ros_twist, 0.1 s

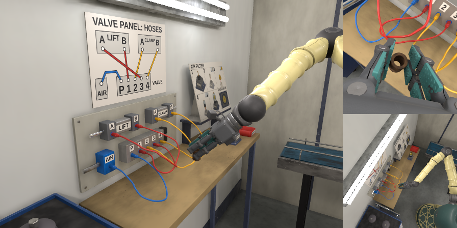R 708 -154 162, 71 24 -66, 33 -94 1, 28. Camera 382 558 485, 50 -83 -24, -86 -51 0

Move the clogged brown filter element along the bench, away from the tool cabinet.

twist: {linear: {x: -0.022, y: -0.233, z: -0.021}, angular: {x: 0.00, y: 0.00, z: 0.00}}
gripper: {position: 0.022}
